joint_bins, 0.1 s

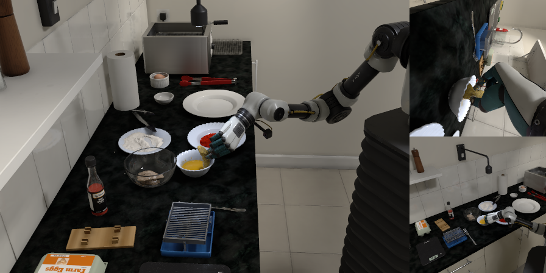R joints 2 31 110 35 -46 -69, 535 -363 75, 70 -41 -58, 51 86 0, 7, tips 15 29 124, 16 58 126, 6 44 67, -10 42 60, -22 41 54. Torso joints 428. Base. Camera 1047 695 818, -37 -78 -50, -90 44 -3

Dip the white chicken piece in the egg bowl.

133 127 121 133 125 125 0 128 128 128 128 128 128 128 128 128 128 128 128 128 128 128 128 128 128 128
